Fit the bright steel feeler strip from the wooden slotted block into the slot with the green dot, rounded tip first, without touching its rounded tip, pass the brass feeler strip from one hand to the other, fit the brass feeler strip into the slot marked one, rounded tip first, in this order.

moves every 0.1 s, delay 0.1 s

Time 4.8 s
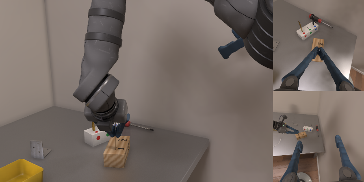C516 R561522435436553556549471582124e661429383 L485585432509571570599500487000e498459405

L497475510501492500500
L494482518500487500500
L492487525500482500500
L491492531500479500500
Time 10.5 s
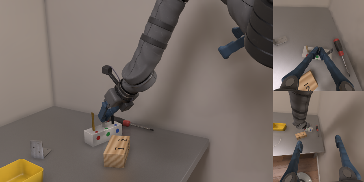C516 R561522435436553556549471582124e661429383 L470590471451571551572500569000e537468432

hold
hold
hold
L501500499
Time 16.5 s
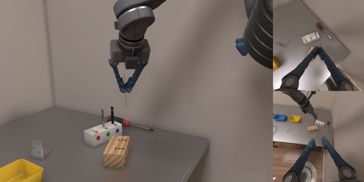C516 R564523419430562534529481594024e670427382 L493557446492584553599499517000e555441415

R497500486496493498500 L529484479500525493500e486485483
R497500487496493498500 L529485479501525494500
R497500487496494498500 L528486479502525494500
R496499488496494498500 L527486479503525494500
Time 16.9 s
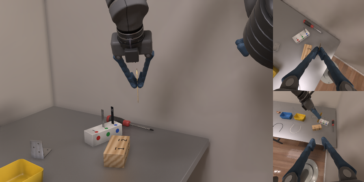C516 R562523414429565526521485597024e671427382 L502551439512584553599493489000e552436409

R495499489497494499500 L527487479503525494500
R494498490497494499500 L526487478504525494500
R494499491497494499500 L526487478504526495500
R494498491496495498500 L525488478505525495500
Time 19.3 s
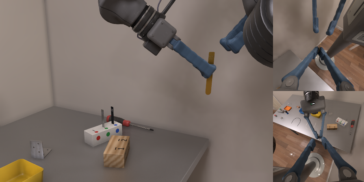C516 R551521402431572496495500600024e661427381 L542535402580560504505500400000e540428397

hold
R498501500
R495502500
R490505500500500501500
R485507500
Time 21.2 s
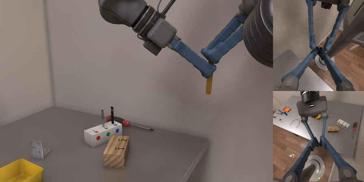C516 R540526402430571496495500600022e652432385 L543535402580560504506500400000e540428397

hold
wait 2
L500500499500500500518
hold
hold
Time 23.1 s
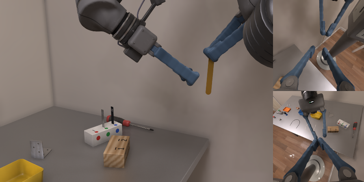C516 R540526402430571496495500600000e652432386 L530539404579560514517500402037e528433398

L470533517500475500533
L470533517500474500500
L470533517501474500500e461519491
L469534517501474500500
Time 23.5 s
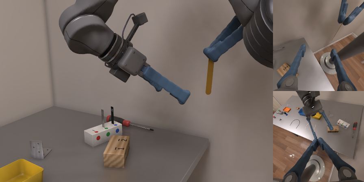C516 R540526402430571496495500600000e652432386 L521550409573559535543500410096e514439398

L469534517501474500500
L469534517500474500500
L470533517500475500500
L470533516500475501500
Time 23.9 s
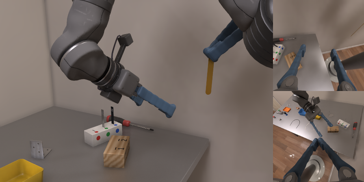C516 R540526402430571496495500600000e652432386 L511560415560558555567500426096e502446395

L469533516500474501500
L469533516500474500500
L469533516500474500500
L469533516500475500500
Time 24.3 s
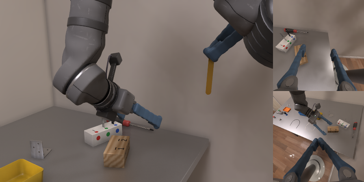C516 R540526402430571496495500600000e652432385 L500573421541558571587500450096e490456391

L469533515500475500500
L470532515500476500500
L473530513500479500500
L477526511500483501500
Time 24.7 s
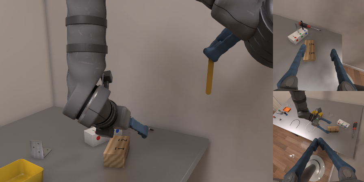C516 R540526402430571496495500600000e652432385 L491582426523557579596500472096e483462388

L483521509500488501500
L489515506
L494510504
hold
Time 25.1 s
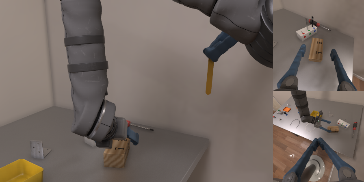C516 R540526402430571496495500600000e652432385 L485589429510557581599500487096e478469385

L499503501
hold
hold
hold
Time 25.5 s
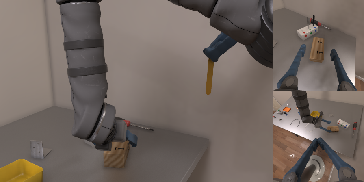C516 R540526402430571496495500600000e652432385 L485591430510557581599500488096e478470385

L500502502
L500506504
L500512507
L501518510
L501523514
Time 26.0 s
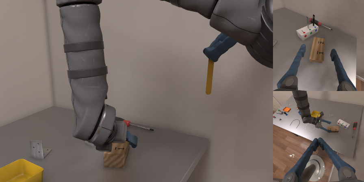C516 R540526402430571496495500600000e652432385 L485592431510557581599500488096e477472385

L501526516
L501524515
L501520512
L501514508
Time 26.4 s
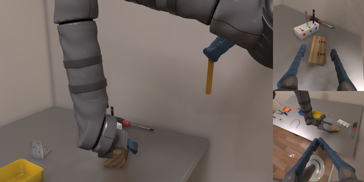C516 R540526402430571496495500600000e652432385 L485600436510557582599500488096e474480384

L501509504
hold
L500501501
hold
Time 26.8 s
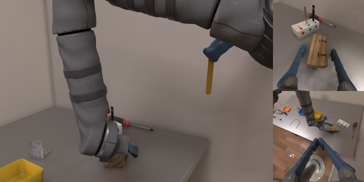C516 R540526402430571496495500600000e652432385 L485604438510557581599500488096e472483383

L500500500500499500460
L500500500500499500460
L500500500500500500460
hold
hold
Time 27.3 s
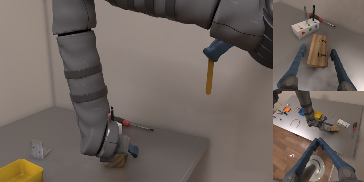C516 R540526402430571496495500600000e652432385 L485604438509557581599500489096e472483383

L500500500500500500460
L500500500500500500460
L500500500500500500490
L500500500500500500490
L500500500500500500490
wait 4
L500498500
L501495500
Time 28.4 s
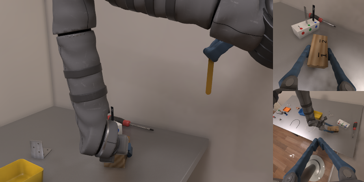C516 R540526402430571496495500600000e652432385 L485604438509557581599500488059e472483383

L502490499500501500500
L504484498500502500500
L509479495500506500500
L516476491500511500500
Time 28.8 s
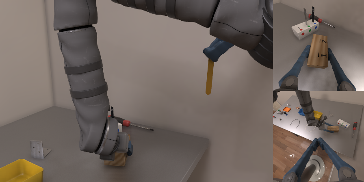C516 R540526402430571496495500600000e652432385 L486602437510558581599500488059e473481384

L525475487500516500500
L532476483500521499500
L536476481500524499500
L539477479501526499500
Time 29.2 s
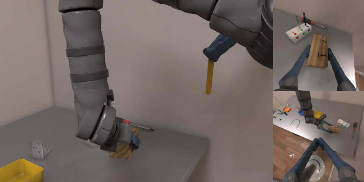C516 R540526402430571496495500600000e652432385 L492594434522558579596500473059e478473387

L540477478501526500500
L540477478500526500500
L540476478500526500500
L539477477500527499500
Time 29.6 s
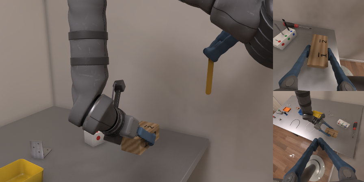C516 R540526402430571496495500600000e652432385 L505586427543557570585501448059e483466391

L539477477500527499500
L539477477500527499500
L539476477500526500500
L539476477500526500500
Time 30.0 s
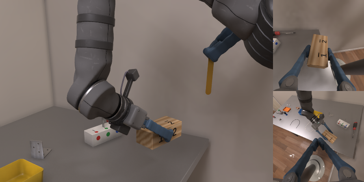C516 R540526402430571496495500600000e652432385 L517579419561558554566500425059e491460397

L538477477500526500500
L539477477500527499500
L538477477500527499500
L538477477500526499500
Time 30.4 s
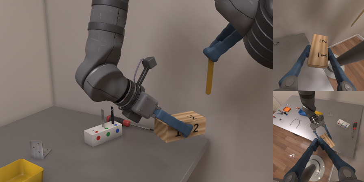C516 R540526402430571496495500600000e652432385 L529572412574558535542501409059e501454403

L536477478500524499500
L533478480500522500500
L528479485500517500500
L522480490500512500500
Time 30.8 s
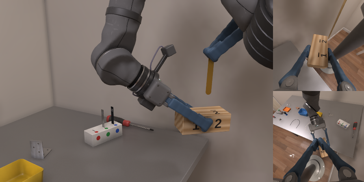C516 R540526402430571496495500600000e652432385 L541564405581558513516500401059e514448408

L516483494500507499500
L511486497
L507490499
L504493501
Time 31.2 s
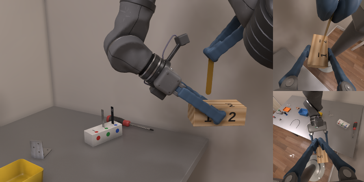C516 R540526402430571496495500600000e652432385 L547559402582558504505500400059e522443408

hold
hold
L500499500
hold
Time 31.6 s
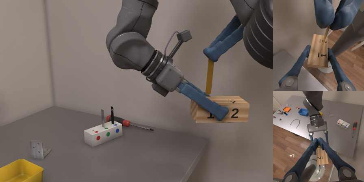C516 R540526402430571496495500600000e652432385 L548557402582557504505500400059e524442408

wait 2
Re504503506
Re507506511
Re509508514 L500499500
Re509508514
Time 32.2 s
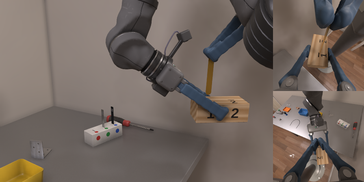C516 R540526402430571496495500600000e653433387 L548557402582557504505500400059e524442408

Re508508514
Re508508513
Re508509513
Re508509513
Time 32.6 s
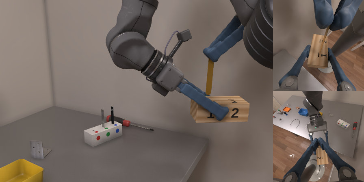C516 R540526402430571496495500600000e656436391 L548557402582557504505500400059e524441407

Re508510514
Re508511515
Re509512515
Re509513516
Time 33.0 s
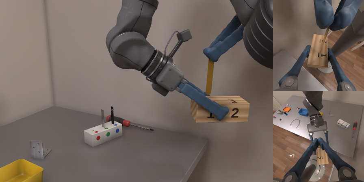C516 R540526402430571496495500600000e658439396 L548557402582557504505500400059e524441407

Re510515518
Re510518520
Re511522522
Re511526524
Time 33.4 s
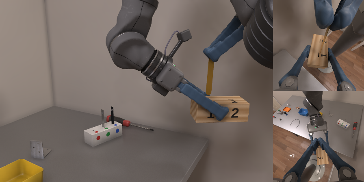C516 R540526402430571496495500600000e661443401 L548557402582557504505500400059e524441407

R501500501e512531527
R501500503
R500499501500500500500
hold
hold
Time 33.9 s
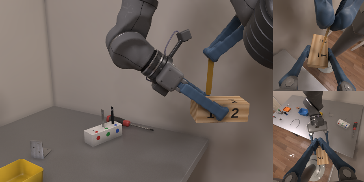C516 R540526401430571496495500600000e662446403 L548557402582557504505501400059e524441407

hold
hold
Re499495496
Re496491491
Re494488487
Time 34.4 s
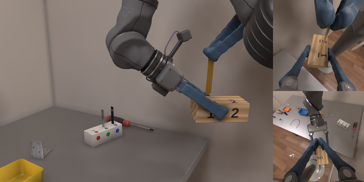C516 R540526402430571496495500600000e662445403 L548557402582557504505500400059e524441407

Re494487486
Re494489488
hold
hold
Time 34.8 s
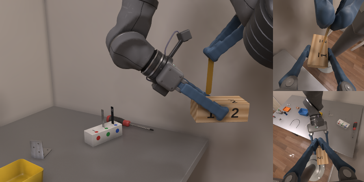C516 R540526401430571496495500600000e660442399 L548557402582557504505500400059e524441407

hold
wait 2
L500498500
L500496499
L500494499
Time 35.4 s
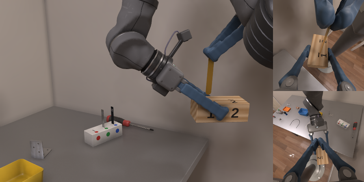C516 R540526401430571496495500600000e660441398 L548557402582557504505500400059e524441407

L500492499
L500492500
L500492500
L500492500
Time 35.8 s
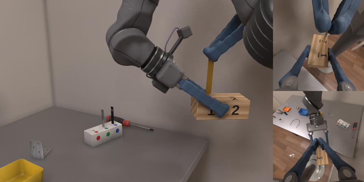C516 R540526401430571496495500600000e660441398 L548555402582557504505500400059e525440406

L500492500
L500492500
L500492500
L500492499
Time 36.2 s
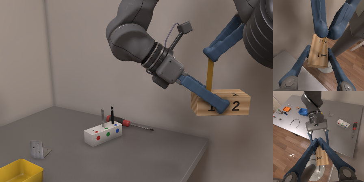C516 R540526401430571496495500600000e660441398 L548552402582557504505500400059e527438405

L500492499
L500491499
L500491500
L500492500
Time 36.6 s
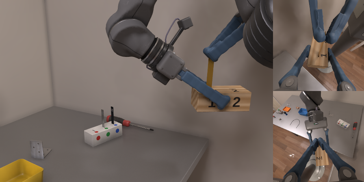C516 R540526401430571496495500600000e660441398 L548550402582557504505500400059e529436403

L500492500
L500492500
L500492500
L500492500
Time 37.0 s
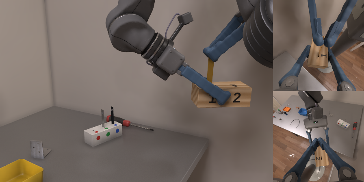C516 R540526401430571496495500600000e660441398 L548547402582557504505500400059e530434401

L500492500
L500492500
hold
hold
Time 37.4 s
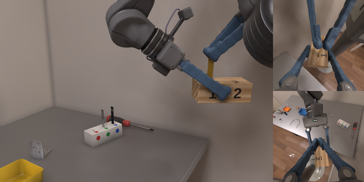C516 R540526401430571496495500600000e660441398 L548545402582557504505500400059e532432400

L500500500
R500501500
hold
hold
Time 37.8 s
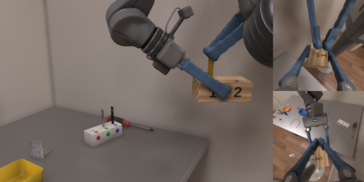C516 R540526401430571496495500600000e660441398 L548544402582557504505500400059e532432400

hold
hold
R500500500500500500518
hold
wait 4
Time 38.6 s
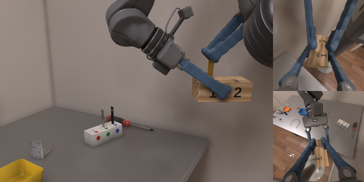C516 R540526401430571496495500600024e660441398 L548544402582557504505500400059e532432400

L499500500
L497502500
L494506500
L488512500500499500500
L483518502500498500500
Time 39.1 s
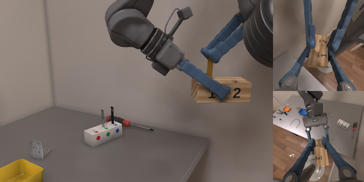C516 R540526401430571496495500600024e660441398 L548545402582557504505500400059e531433400

L477523505500494500500
L472526509500489500500
L468528514500484500500
L466529518500479501500
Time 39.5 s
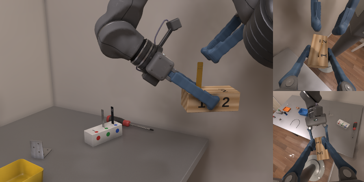C516 R540526402430571496495500600024e660441398 L541552403582557508510500400059e522439403

L465529521500476501500
L465529522500475501500
L464528523500474500500
L464528523500474500500
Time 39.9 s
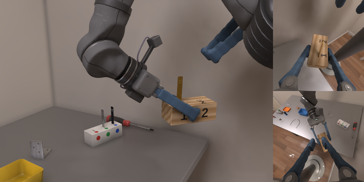C516 R540526401430571496495500600024e660441398 L531561409577557528533500406059e509446402

L464528523500474500500
L464528523500474501500
L464528522500474501500
L464528522500474500500
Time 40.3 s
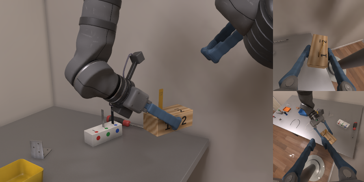C516 R540526401430571496495500600024e660441398 L519570417567557548559500419059e497454398

L463528522500474500500
L463528522500474500500
L463528522500474500500
L463528522500474500500
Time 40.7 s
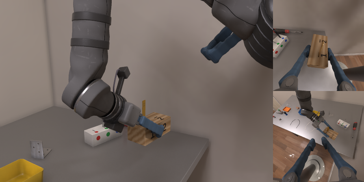C516 R540526401430571496495500600024e660441398 L507580424550557565579500439059e488461394

L463528522500474500500
L464528522500474501500
L466527521500475501500
L469527518499478500500
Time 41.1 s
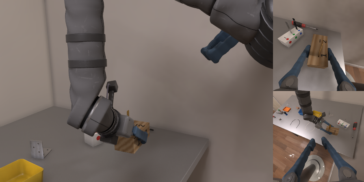C516 R540526401430571496495500600024e660441398 L496589432530557577593500464059e480469389

L475526514499482500500
L481524510500487500500
L489521506
L495518503500496500500
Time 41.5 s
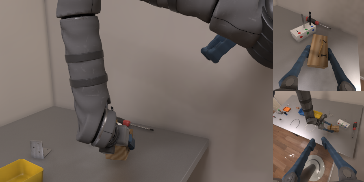C516 R540526402430571496495500600024e660441398 L487598437512557581599500485059e475477385

L498513501
L500509500
L500505500
hold
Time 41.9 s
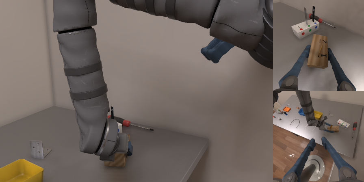C516 R540526402430571496495500600024e660441398 L485603438510557581599500489059e473482383

hold
hold
L500500500500500500537
hold
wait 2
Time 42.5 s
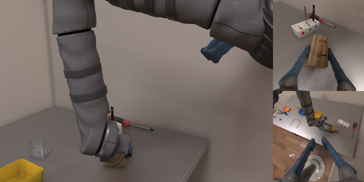C516 R540526401430571496495500600024e660441398 L485604438510557581599500489059e472483383

hold
hold
hold
L500498498
L500494495
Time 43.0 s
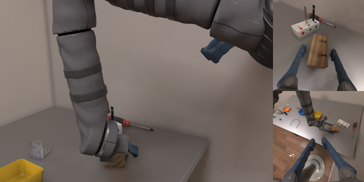C516 R540526401430571496495500600024e660441398 L485604438510557581599500489096e472483383

L499489489
L499483485
L498476479
L497469476
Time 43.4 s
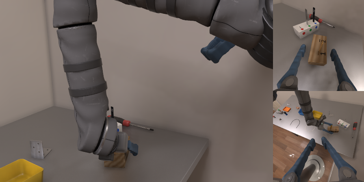C516 R540526401430571496494500600024e660441398 L485600434510557581599500489096e473480384

L497462474
L497456474
L497450475
L497447477e528455506
